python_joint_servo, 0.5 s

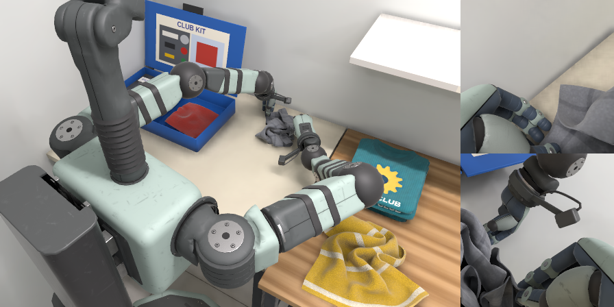R joints 95 25 44 84 -33 17 -86, 651 -15 54, 59 41 -70, 46 54 70, 0, tips 13 33 105, 19 41 105, 5 40 106, -10 38 102. L joints 103 -9 21 43 38 -20 5, 706 128 13, -1 -2 -100, -92 -39 2, 12, tips 12 -26 104, 18 -53 106, 4 -50 105, -10 -47 102. Torso joints 638. Base. Camera -192 -446 853, 54 46 -70, 64 -77 -1
right.servo_j([1.654, 0.442, 0.763, 1.460, -0.573, 0.302, -1.499])
right.gripper.move(0.000)
right.move_thumb(0.013, 0.033, 0.105)
right.move_index(0.019, 0.041, 0.105)
right.move_middle(0.005, 0.040, 0.106)
right.move_ring(-0.010, 0.038, 0.102)
left.servo_j([1.801, -0.154, 0.361, 0.745, 0.661, -0.355, 0.084])
left.gripper.move(0.012)
left.move_thumb(0.012, -0.026, 0.104)
left.move_index(0.018, -0.053, 0.106)
left.move_middle(0.004, -0.050, 0.105)
left.move_ring(-0.010, -0.047, 0.102)
torso.move(0.638)
base.move(0.000, 0.000, 0.000)

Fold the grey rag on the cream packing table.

right.servo_j([1.653, 0.441, 0.764, 1.457, -0.572, 0.300, -1.497])
right.move_thumb(0.017, 0.063, 0.089)
right.move_index(0.016, 0.026, 0.098)
right.move_middle(0.004, 0.030, 0.101)
right.move_ring(-0.010, 0.039, 0.102)
left.servo_j([1.796, -0.155, 0.360, 0.744, 0.660, -0.360, 0.082])
left.gripper.move(0.000)
left.move_thumb(0.012, -0.034, 0.104)
left.move_index(0.018, -0.042, 0.105)
left.move_middle(0.004, -0.043, 0.105)
left.move_ring(-0.010, -0.038, 0.102)
